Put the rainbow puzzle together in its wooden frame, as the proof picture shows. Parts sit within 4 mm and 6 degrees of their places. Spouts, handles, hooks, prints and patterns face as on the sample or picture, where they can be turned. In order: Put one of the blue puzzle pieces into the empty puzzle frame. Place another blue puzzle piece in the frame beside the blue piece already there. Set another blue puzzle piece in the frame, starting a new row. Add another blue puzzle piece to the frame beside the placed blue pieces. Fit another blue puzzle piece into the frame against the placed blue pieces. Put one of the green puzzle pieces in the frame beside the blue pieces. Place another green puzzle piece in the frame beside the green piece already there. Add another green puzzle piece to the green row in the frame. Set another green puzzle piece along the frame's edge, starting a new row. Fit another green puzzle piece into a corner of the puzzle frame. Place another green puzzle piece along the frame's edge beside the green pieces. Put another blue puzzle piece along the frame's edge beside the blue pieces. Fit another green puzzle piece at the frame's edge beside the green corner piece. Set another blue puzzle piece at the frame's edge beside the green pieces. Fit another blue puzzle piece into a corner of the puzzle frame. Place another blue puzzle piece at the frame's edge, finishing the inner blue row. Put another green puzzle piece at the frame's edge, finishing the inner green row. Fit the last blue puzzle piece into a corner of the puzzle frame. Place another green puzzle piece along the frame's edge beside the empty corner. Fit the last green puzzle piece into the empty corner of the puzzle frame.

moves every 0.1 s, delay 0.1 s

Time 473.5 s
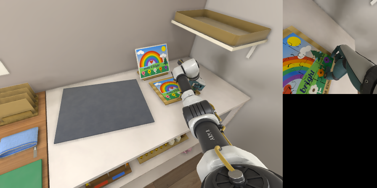C542 R590640418497600498591503541023t516520607i517573608m506545563r490542556l478541551e560596325 E465538

R498499497505500499500
R499499498502500500500
hold
hold
hold
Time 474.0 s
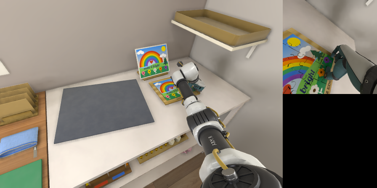C542 R590641418499600504591499542023t516520607i517573608m506545563r490542556l478541551e562598323 E465538

Rt500509497i502490496r500501500
Rt500503499i501496499
Rt500499500i500501500r500499500
Rt499497500i499503500r500499500
Rt499496500i499504500
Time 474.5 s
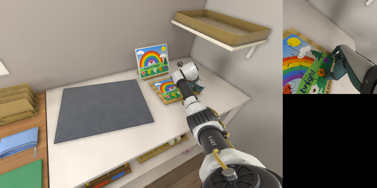C542 R590641418499600504591499542024t516520607i517573608m506545563r490542556l478541551e562598323 E465538

Rt500497500i499504500m500499503r500499502l500499501
Rm500500506r500499504l500499503
R500494498t500497503i499504503m500500506l501497504
R499489498499500499500m500500506r500499506l501499506
R497480497i499503502m500499505l501500504
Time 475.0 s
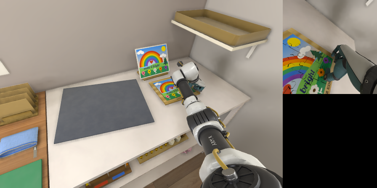C542 R590640418499600503591499542032t516514609i515580610m506544570r491541561l479539555e562598324 E465538

R493470495498500500500m500499504r500500504l501500503
R487462492498500500500r500500502l500500502
R480458489498500500500r500500502
R476463487m500500501
R478472487499500500500l500500501
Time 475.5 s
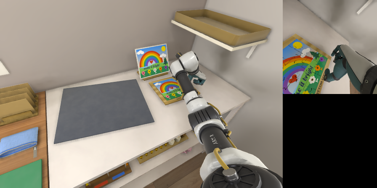C542 R584625415500600501591500541033t516514610i515581611m506543574r491540565l479539559e563596324 E465538

R484484490
hold
R498497498
hold
hold
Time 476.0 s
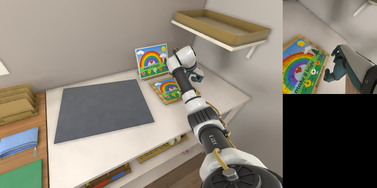C542 R579619412500600500591500541033t516513610i515581611m506543574r491540566l478539560e562597324 E465538

hold
hold
hold
R500498498
hold
